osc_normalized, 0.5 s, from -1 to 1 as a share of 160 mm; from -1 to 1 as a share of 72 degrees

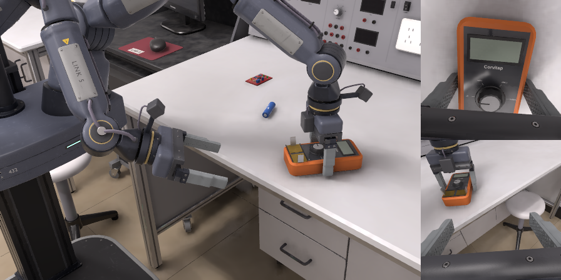R 500 200 105, 56 73 -39, 80 -61 0, 110. L 560 454 17, 0 0 -100, 80 -61 0, 91. Camera 1059 -277 609, -65 55 -52, 67 74 -7

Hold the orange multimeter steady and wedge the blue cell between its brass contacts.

[-0.015, 0.065, -0.013, 0.000, 0.000, 0.000, -1.00, 0.003, -0.003, 0.115, 0.000, 0.000, 0.000, -1.00]
